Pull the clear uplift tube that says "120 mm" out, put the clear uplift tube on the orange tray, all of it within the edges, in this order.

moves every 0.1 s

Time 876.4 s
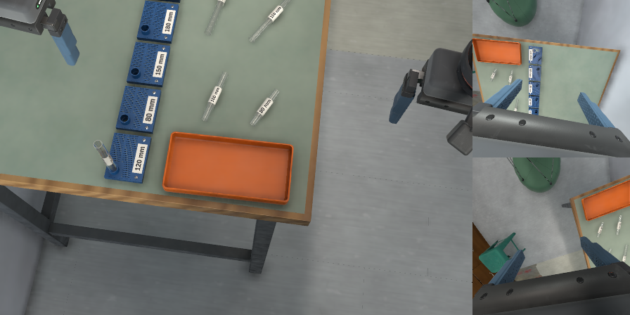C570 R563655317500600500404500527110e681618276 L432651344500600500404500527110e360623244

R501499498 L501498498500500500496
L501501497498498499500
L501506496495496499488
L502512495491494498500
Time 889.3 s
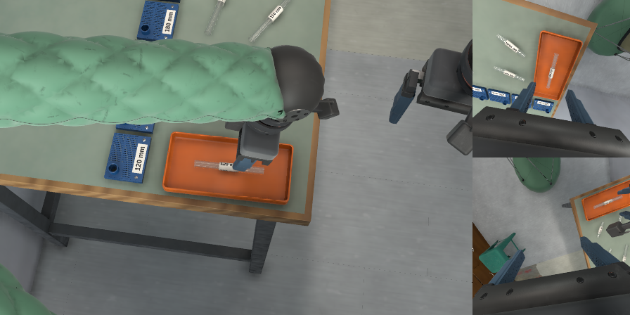C570 R563655317500600500404500527110e681618276 L501693327477597503488500401060e403592289

hold
hold
hold
hold
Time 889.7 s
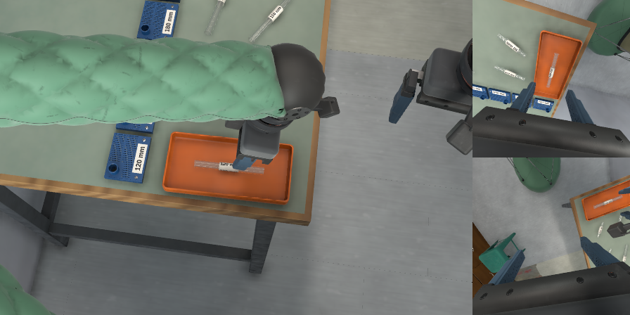C570 R563655317500600500404500527110e681618276 L501693327477597503488500401060e402591288

hold
hold
hold
hold
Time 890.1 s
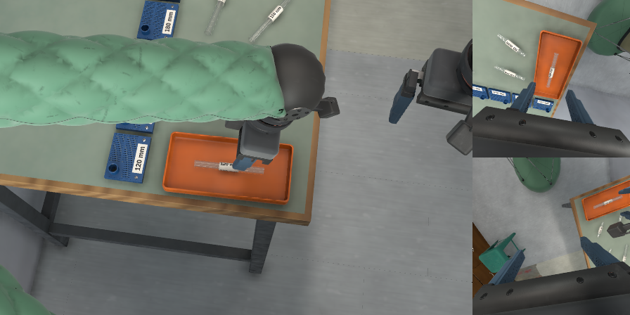C570 R563655317500600500404500527110e681618276 L501693326477597503488500401060e402591288

done
